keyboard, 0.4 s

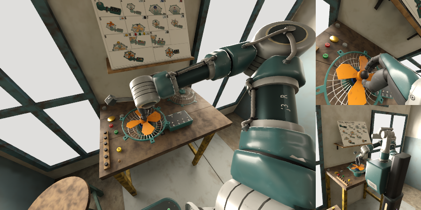R -69 359 340, 1 100 0, -17 0 99, 29, tips 15 23 124, 24 67 125, 6 66 125, -10 42 56, -22 41 51. Base. Head -21 43. Camera 499, -1 66 75, 100 2 0

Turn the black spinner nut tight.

> a2 s2 q40 z2 thumb 0 1 1 index 0 3 1 middle 0 4 0 ring 1 -2 6 little 0 -1 4
